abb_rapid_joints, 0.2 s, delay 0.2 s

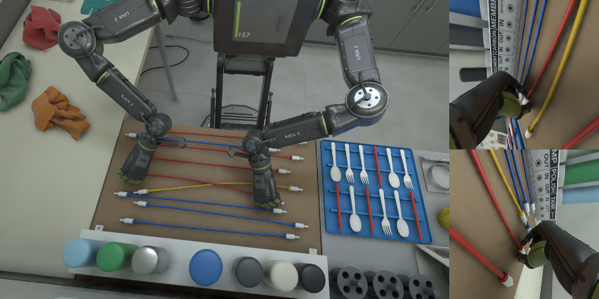R joints 77 61 -110 111 17 -78 60, 475 -398 13, 1 -65 -76, 100 1 0, 9, tips 14 29 125, 15 63 125, 6 44 74, -10 40 66, -22 39 60. L joints 83 9 -116 89 35 -86 67, 537 81 13, 16 62 -77, -97 26 1, 9, tips 15 -30 124, 15 -64 125, 6 -44 75, -10 -40 66, -21 -39 60. Torso joints 457. Base. Camera 715 -95 810, -40 1 -92, -5 100 3
T_ROB_R: MoveAbsJ [76.7,60.6,-110.0,110.5,17.1,-78.4,60.4], vmax, fine, tool0;
T_ROB_R: g_MoveTo 9.2;
T_ROB_R: Set_thumb [14.2,29.4,124.5];
T_ROB_R: Set_index [15.3,63.5,125.1];
T_ROB_R: Set_middle [6.2,43.7,74.2];
T_ROB_R: Set_ring [-10.0,40.3,66.2];
T_ROB_R: Set_little [-21.5,39.2,59.9];
T_ROB_L: MoveAbsJ [83.5,9.5,-116.2,88.8,35.0,-86.2,67.5], vmax, fine, tool0;
T_ROB_L: g_MoveTo 9.2;
T_ROB_L: Set_thumb [15.2,-29.6,124.0];
T_ROB_L: Set_index [15.1,-63.9,125.1];
T_ROB_L: Set_middle [6.2,-43.7,74.5];
T_ROB_L: Set_ring [-9.9,-40.0,66.2];
T_ROB_L: Set_little [-20.9,-39.1,59.8];
Set_torso [457.3];
Set_base [0.0,0.0,0.0];

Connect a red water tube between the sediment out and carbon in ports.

T_ROB_R: MoveAbsJ [76.5,60.5,-110.1,110.2,17.2,-78.2,60.4], vmax, fine, tool0;
T_ROB_R: g_MoveTo 0.7;
T_ROB_R: Set_thumb [15.2,35.4,124.5];
T_ROB_R: Set_index [15.3,59.4,126.1];
T_ROB_R: Set_middle [6.1,43.6,74.2];
T_ROB_R: Set_ring [-9.6,40.4,66.3];
T_ROB_R: Set_little [-21.3,39.2,60.0];
T_ROB_L: MoveAbsJ [83.2,9.6,-116.3,88.6,34.9,-85.9,67.4], vmax, fine, tool0;
T_ROB_L: g_MoveTo 3.1;
T_ROB_L: Set_thumb [15.2,-33.6,124.0];
T_ROB_L: Set_index [16.1,-59.8,125.1];
T_ROB_L: Set_middle [6.1,-43.6,73.6];
T_ROB_L: Set_ring [-10.0,-40.0,66.2];
T_ROB_L: Set_little [-20.6,-39.1,59.9];
Set_base [0.1,0.1,0.0];
